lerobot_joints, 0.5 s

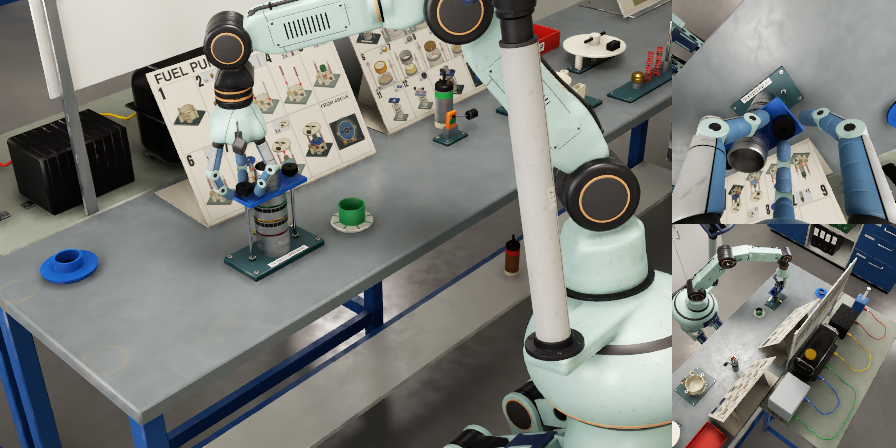R joints -48 23 71 -9 78 26, 376 397 157, 0 1 -100, 91 40 1, 40, tips 0 -28 146, 24 14 147, -24 14 146. Torso joints 144. Base. Camera -765 1224 910, 64 -57 -51, -69 -72 -5
{"j1.pos": -48.4, "j2.pos": 22.9, "j3.pos": 70.8, "j4.pos": -8.6, "j5.pos": 78.3, "j6.pos": 25.7, "grip.pos": 28, "thumb_x.pos": 0.0, "thumb_y.pos": -27.6, "thumb_z.pos": 146.1, "index_x.pos": 24.4, "index_y.pos": 14.2, "index_z.pos": 146.7, "middle_x.pos": -24.5, "middle_y.pos": 13.7, "middle_z.pos": 146.5, "t1.pos": 143.8, "forward.pos": 0.0, "left.pos": 0.0, "turn_left.pos": 0.0}

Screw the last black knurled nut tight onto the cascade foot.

{"j1.pos": -49.2, "j2.pos": 29.6, "j3.pos": 59.7, "j4.pos": -8.5, "j5.pos": 82.9, "j6.pos": 19.8, "grip.pos": 28, "thumb_x.pos": 0.0, "thumb_y.pos": -27.4, "thumb_z.pos": 146.1, "index_x.pos": 25.3, "index_y.pos": 14.6, "index_z.pos": 146.6, "middle_x.pos": -24.3, "middle_y.pos": 13.5, "middle_z.pos": 146.4, "t1.pos": 143.8, "forward.pos": 0.1, "left.pos": -0.1, "turn_left.pos": 0.0}
